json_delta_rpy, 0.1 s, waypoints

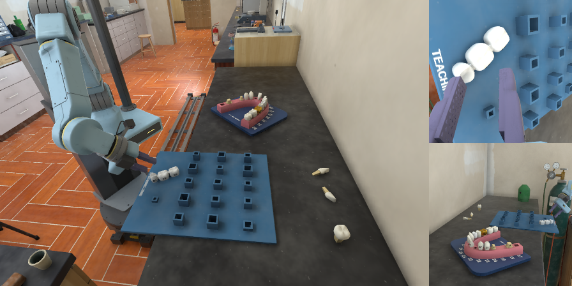R 574 -128 83, 35 60 -72, 58 46 67, 35. Camera 1017 -368 491, -51 61 -61, 79 61 -6

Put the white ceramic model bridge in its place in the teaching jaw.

{"arm": {"position": {"x": -0.7, "y": -4.6, "z": -0.9}, "rotation": {"roll": 6.9, "pitch": 4.1, "yaw": -6.3}}}
